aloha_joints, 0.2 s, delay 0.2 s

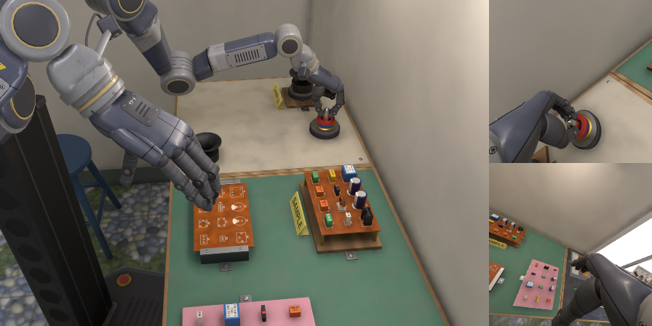R joints 82 93 -49 129 91 -96 47, 356 -263 377, 0 0 -100, 100 0 0, 96, tips 15 -12 123, 21 106 124, 4 106 125, -13 107 122, -28 104 102. L joints 62 33 -47 81 24 -66 0, 533 426 68, -1 0 -100, -97 -24 1, 10, tips 15 -33 124, 24 -58 125, 5 -59 125, -10 -43 56, -22 -42 51. Torso joints 608. Base. Camera 555 -682 777, -18 75 -63, 98 21 -2
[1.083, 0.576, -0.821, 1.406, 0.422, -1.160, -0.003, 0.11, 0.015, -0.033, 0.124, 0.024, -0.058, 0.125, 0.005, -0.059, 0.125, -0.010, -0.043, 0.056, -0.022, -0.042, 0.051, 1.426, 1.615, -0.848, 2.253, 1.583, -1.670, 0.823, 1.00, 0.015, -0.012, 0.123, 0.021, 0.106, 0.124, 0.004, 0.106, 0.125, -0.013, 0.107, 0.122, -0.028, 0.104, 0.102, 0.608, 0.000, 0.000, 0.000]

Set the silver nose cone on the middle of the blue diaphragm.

[1.079, 0.803, -0.826, 1.059, 1.081, -1.282, -0.982, 0.00, 0.015, -0.051, 0.118, 0.022, -0.049, 0.121, 0.006, -0.050, 0.121, -0.010, -0.043, 0.056, -0.021, -0.042, 0.051, 1.421, 1.618, -0.851, 2.251, 1.582, -1.669, 0.825, 1.00, 0.015, -0.012, 0.123, 0.021, 0.106, 0.124, 0.004, 0.106, 0.125, -0.013, 0.107, 0.122, -0.028, 0.104, 0.102, 0.608, 0.000, 0.000, 0.000]
